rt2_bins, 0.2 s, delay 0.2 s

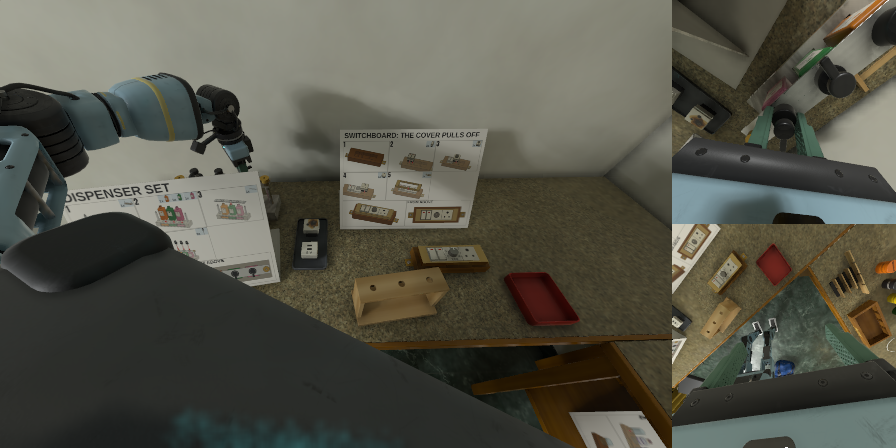R 438 -358 498, 0 0 -100, 0 -100 0, 110. L 521 514 152, -1 0 -100, 51 86 0, 30. Base. Head 25 50. Camera 141 33 585, 58 27 -77, 42 -91 0

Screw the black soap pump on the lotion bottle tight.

0 128 128 128 128 128 128 0 128 127 128 127 128 41 255 128 128 128 128 128
